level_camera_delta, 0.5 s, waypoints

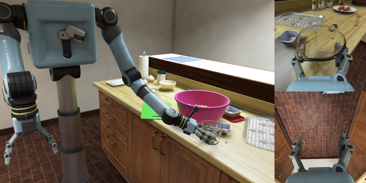R -318 392 574, 0 100 0, 85 0 53, 104. L 372 532 960, 92 35 -20, -22 2 -98, 91. Camera 1492, 0 30 95, 100 0 0

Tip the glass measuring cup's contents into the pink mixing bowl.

R500500500 L499514502500500501491
